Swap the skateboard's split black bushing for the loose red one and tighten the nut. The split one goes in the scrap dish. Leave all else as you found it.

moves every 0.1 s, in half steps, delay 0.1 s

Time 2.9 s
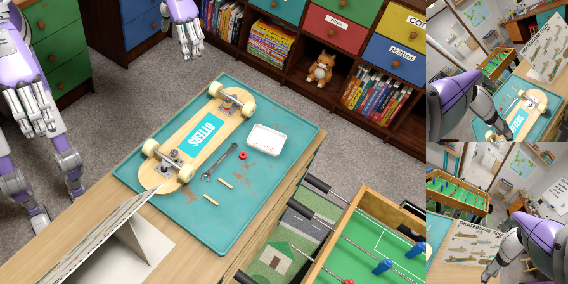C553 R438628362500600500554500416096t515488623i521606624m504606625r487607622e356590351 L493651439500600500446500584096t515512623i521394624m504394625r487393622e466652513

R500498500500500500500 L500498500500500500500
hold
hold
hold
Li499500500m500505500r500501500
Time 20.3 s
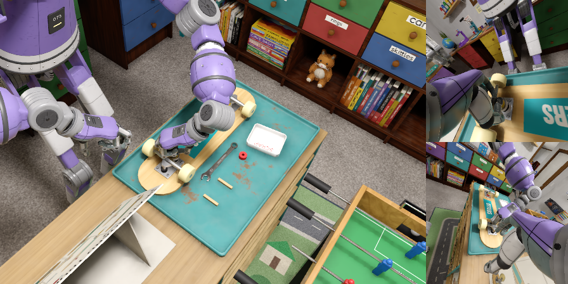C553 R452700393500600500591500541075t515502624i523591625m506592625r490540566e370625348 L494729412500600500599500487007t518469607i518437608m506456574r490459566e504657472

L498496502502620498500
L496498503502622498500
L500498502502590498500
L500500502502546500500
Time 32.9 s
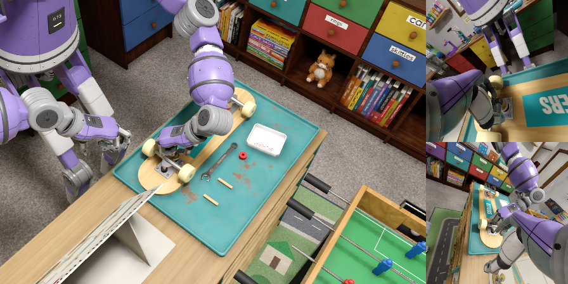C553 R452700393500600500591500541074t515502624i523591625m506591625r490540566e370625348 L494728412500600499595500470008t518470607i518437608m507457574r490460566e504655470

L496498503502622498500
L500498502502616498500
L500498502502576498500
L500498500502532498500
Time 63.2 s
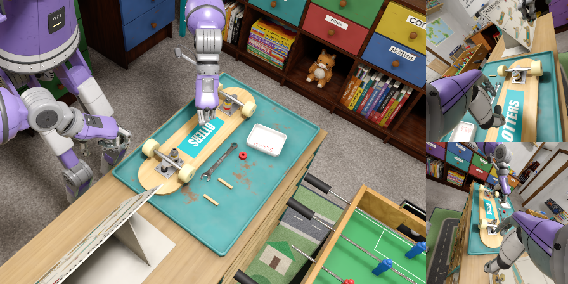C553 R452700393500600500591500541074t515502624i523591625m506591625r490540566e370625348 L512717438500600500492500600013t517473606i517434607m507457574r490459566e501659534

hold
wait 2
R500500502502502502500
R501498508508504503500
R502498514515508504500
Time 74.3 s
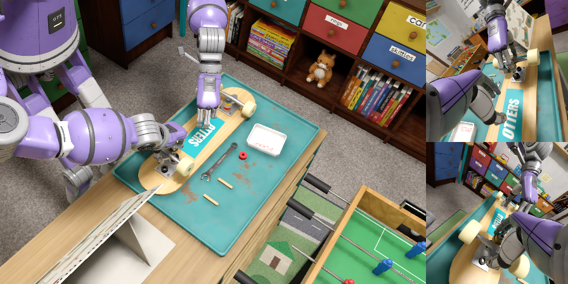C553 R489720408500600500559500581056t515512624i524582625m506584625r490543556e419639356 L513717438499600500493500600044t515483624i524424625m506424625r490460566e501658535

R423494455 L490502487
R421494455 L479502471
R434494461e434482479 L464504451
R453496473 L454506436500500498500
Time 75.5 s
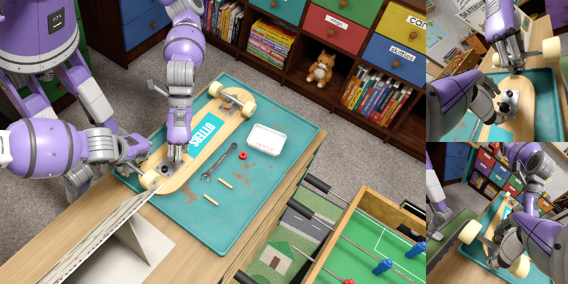C553 R468719395500600499558500581056t515512624i524582625m506584625r490543556e397635348 L494727412500600500493500600044t515483624i524424625m506424625r490460566e495675511

L500522500
hold
hold
hold
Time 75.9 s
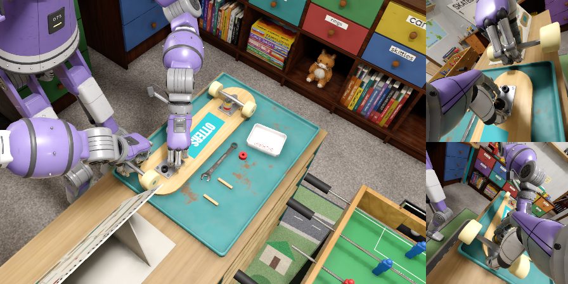C553 R468719395500600499558501581056t515512624i524582625m506584625r490543556e397635348 L494732413500600500493500600044t515483624i524424625m506424625r490460566e493677511

Lt500495500i500504500m500505500
Li500505500
Lt500495500i500505500m500505500
Lt500495500i500505500m500505500
Lt500496500i500505500m500505500
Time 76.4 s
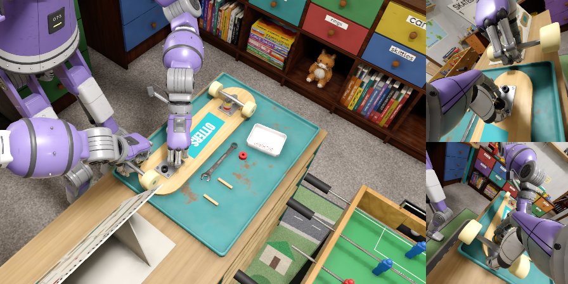C553 R468719395500600499558501581056t515512624i524582625m506584625r490543556e397635348 L494732413500600500493500600034t515478624i524429625m506429626r490460566e493677511

Lt500496500i500505500m500505500
Lt500495500i500505500m500505500
Lt500495500i500505500m500505500
Lt500495500i500505500m500506500
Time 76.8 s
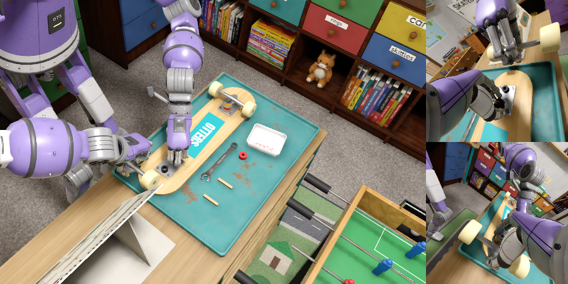C553 R468719395500600499558501581056t515512624i524582625m506584625r490543556e397635348 L494732413500600500493500600023t515473625i524435625m506435626r490460566e493677511

Lt500495500i500505500m500501500
Lt500496499i500502500m500502499
Lt501491497i499504498m500505497r500500497
Lt501489497i499505498m500506497
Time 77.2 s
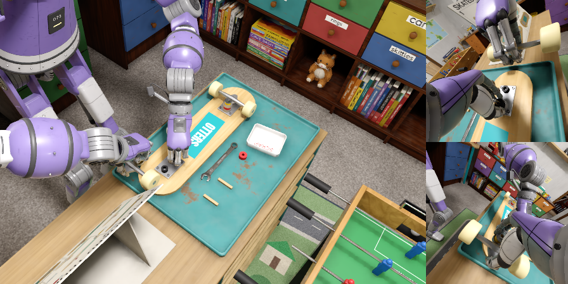C553 R468719395500600499558501581056t515512624i524582625m506584625r490543556e397635348 L494732413500600500493500600019t515471625i524437626m506436626r490460566e493677511

Lt501491497r500500497
Rt500519498i497492499m502490499 Lr500500497
Lr500500497
Lr500500497
hold
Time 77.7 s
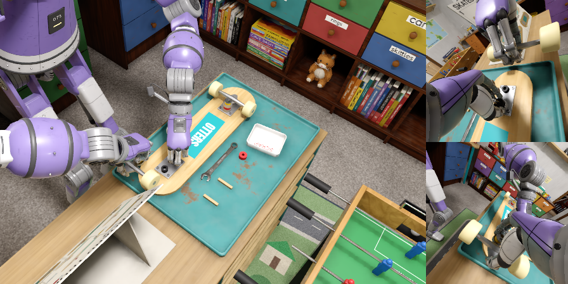C553 R468719395500600499558501581056t515512624i523582625m507584625r490543556e397635348 L494732413500600500493500600018t515470624i524437625m506437625r490460561e493677511

Rt501520497i498491499 L500496500r500499497
Rm501489498 L500488500
L500478500
L500474502r500499498
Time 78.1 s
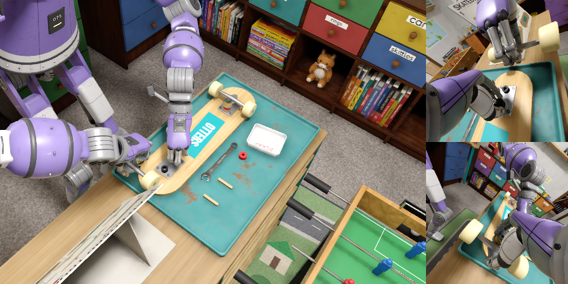C553 R468719395500600499558501581056t515512624i523582625m507584626r490543556e397635348 L494731413500600500493500600018t515470624i524437625m506437625r490459558e493676511

Rt502520497 L500468502
L500460500
L507454503500498500500
L524460509
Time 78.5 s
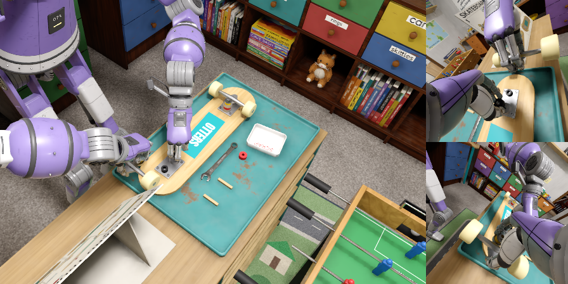C553 R468719395500600499558501581056t515512624i523582625m507584626r490543556e397635348 L494725413500600500493500600018t515470624i524437625m506437625r490458556e495675511

L547476517500496500500e525472517
L575492527500492500500
L592506533500490500500
L602510535500488500500
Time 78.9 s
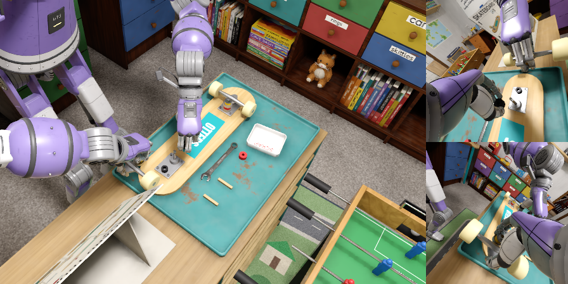C553 R468719395500600499558500581056t516512624i523582625m507584626r490543556e397635348 L503719416500600500490500599018t515470624i524437625m506437625r490458556e499670515

L602510535500488500500t501490497i499505498r500499500
L601510538500490500500t501488497i499506498m500506498
L603508537500490500500t501487497i499507498
L603510537500488498500
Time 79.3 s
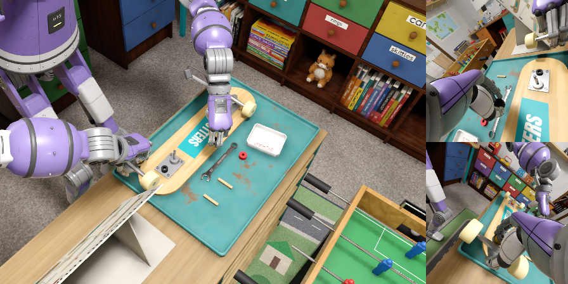C553 R468719395500600499558500581056t516512624i523582625m507584626r490543556e397635348 L524721423500600500482500598017t515470624i524438625m506437625r490457556e503665519

L598512536500488498500
L602510535500490500500t501487496m500507498
L602510535500490500500
L598510534500490498500
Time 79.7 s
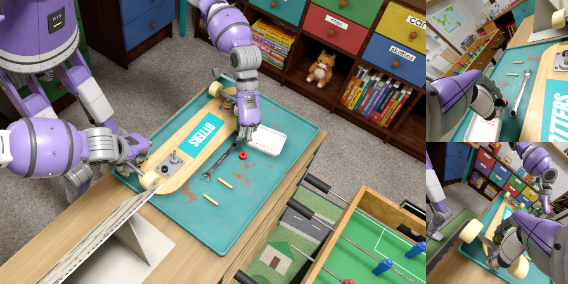C553 R468719395500600499558501581056t516512624i523582625m507584626r490543556e397635348 L545724431500600500474500597017t515470624i524438625m506437625r490457556e505662518

L588510533500490498500
L571506526500492500500
L547504517500494500500
hold
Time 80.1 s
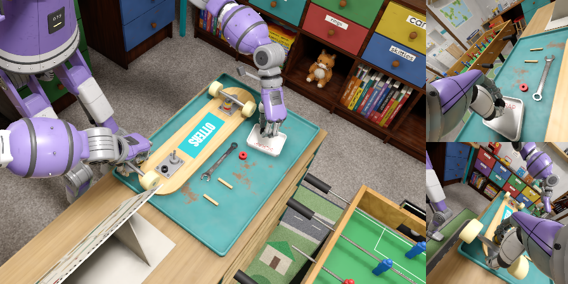C553 R468719395500600499558501581056t516512624i523582625m507584626r490543556e397635348 L563725437500600499468500595017t515470624i524438625m507437626r490457556e508660513

L505500503t502489497i498506498m499506497
L500500500t501492498i499504499m499505498
hold
hold
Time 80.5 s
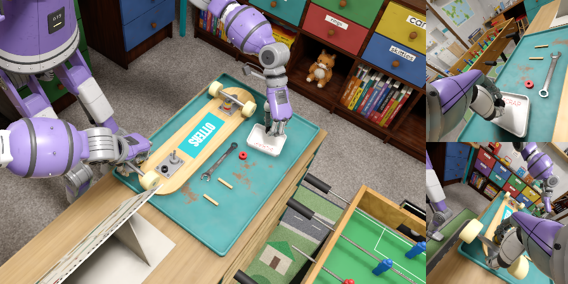C553 R468719395500600499558501581056t516512624i523582625m507584626r490543556e397635348 L565725438500600499467501594017t516470624i524438625m506438625r490457556e508660511

Lm500504498
hold
L500512500
L500530500
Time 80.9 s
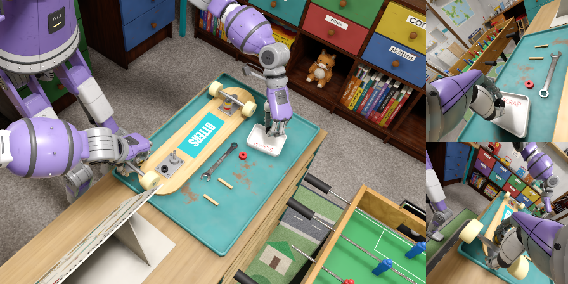C553 R468719395500600499558501581056t516512624i523582625m507584626r490543556e397635348 L566726438500600499467501594018t516470624i524437625m506437625r490457556e508660511

Rt500519498i499492500m500489498 L498542500
L500544500
L500540500
Rt501521497i498491499 L500532500
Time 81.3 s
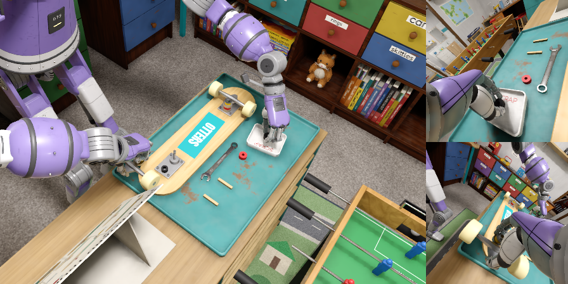C553 R468719395500600499558501581056t515512625i524582626m507584626r490543556e397635348 L565734438500600500467500594018t516470624i524437625m506437625r490457556e507662508

L500520500
hold
hold
hold
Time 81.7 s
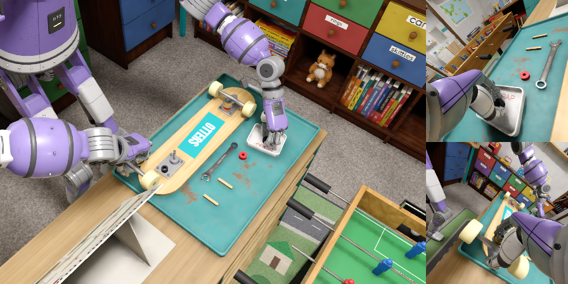C553 R468719395500600499558501581056t515512625i523582626m507584626r490543556e397635348 L565737438500600499467501594018t516470624i524437625m506437625r490457556e506664505

Lt500495499i499503499m500502499
Lt500499500i500501500m500501500
Lt500501500i500499500m500499500
Lt500501500i500498500m500498500
Lt500502500i500497500m500498500
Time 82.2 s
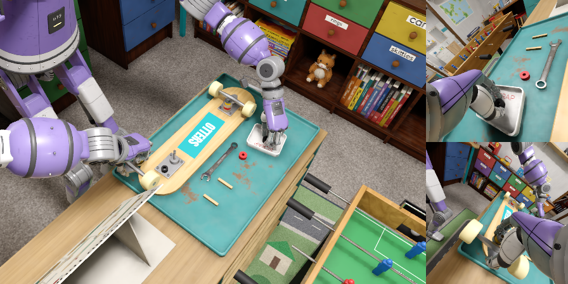C553 R468719395500600499558501581056t515512625i523582626m507584626r490543556e397635348 L565737438500600499467500594020t515471625i524437626m506437625r490457556e506664505

Lt500502500i500497500m500497500
Lt500507500i500492500m500493500r500501503
Rt501520497i499492499 Lt500508500i500491500m500491500r500502506
Lr500503507
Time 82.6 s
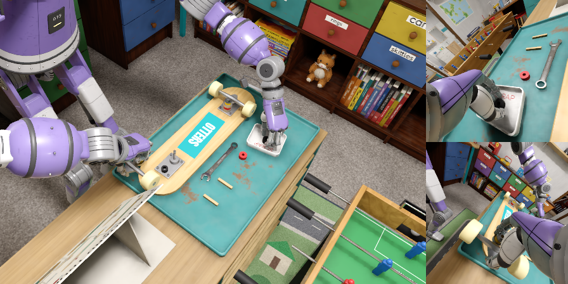C553 R468719395500600499558501581056t515512625i523582626m507584626r490543556e397635348 L565737438500600499467500594027t515474625i524432626m506433625r490457557e506664505

Lr500501505
Lr500501504
hold
L500494500r500500502
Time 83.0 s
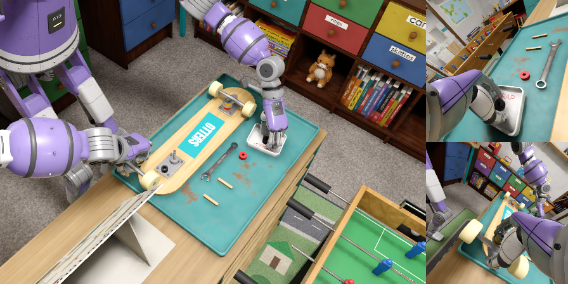C553 R468719395500600499558501581056t515512625i524582625m507584626r490543556e397635348 L565737438500600499467500594040t515481625i524425626m506426625r490460564e506664505

L500476500
Rt501519497 L495460495500502500500
L485454482500508500500
L466466465500518500500
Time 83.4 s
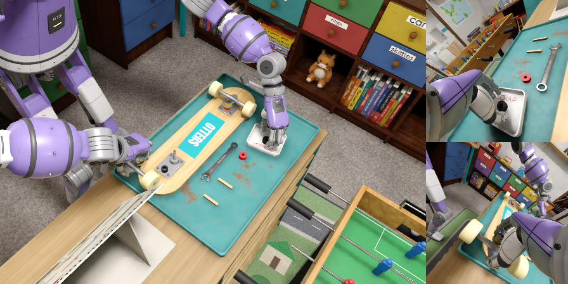C553 R468719395500600499558501581056t515512625i524582625m507584626r490543556e397635348 L565733437500600499467501595040t515481625i524425626m506426625r490460566e507663508

L447488443500528500500e503498481
L438508434500532500500e499504466
L447512443500528500500e497506464
L466508465500518500500e496506476
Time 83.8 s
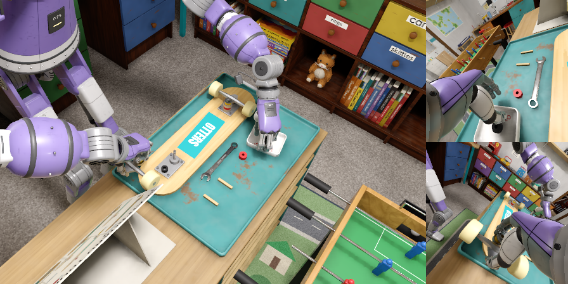C553 R468719395500600499558501581056t515512624i524582625m507584626r490543556e397634348 L556730427500600500484500599040t515481625i524425626m506426625r490460566e507662505

L483504480
R500498500 L493500493500502502500
L498500498
hold
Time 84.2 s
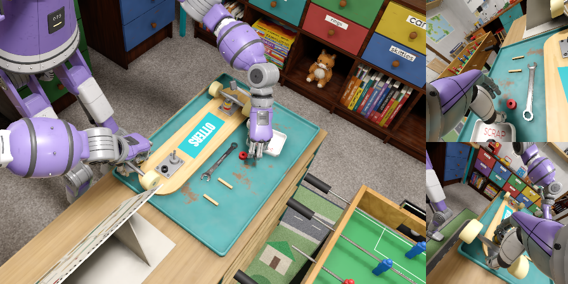C553 R468719395500600499558501581056t515512624i524582625m507584626r490543556e397635348 L551731422500600500492500600040t515481625i524425626m506426625r490460566e507663501

hold
L492508499t500501500i500499500m500499500
Rt501518498 L482516501t500505500i500495500m500495500
L476526500500502500500
